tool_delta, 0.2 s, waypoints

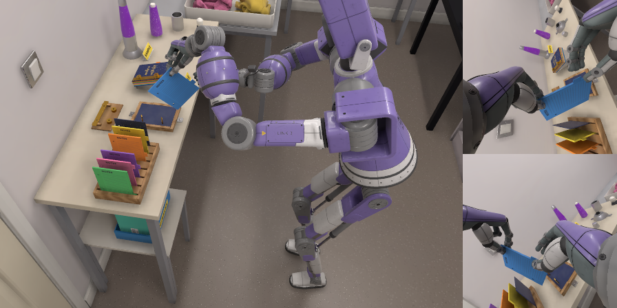R -94 907 1098, -91 20 -37, -40 -14 91, 22, tips 15 29 124, 21 65 126, 4 66 125, -12 66 122. L -180 849 1062, -55 81 -21, 33 -3 -94, 0, tips 13 -40 124, 20 -54 125, 6 -53 125, -10 -44 55. Base. Camera 2012, 1 77 64, 100 -2 0

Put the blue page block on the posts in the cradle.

R500501499500500500499t500500500i500500500m500500500r500500500 L501499499500500500500t499470485i499516493m498520488r500500500 B505506488
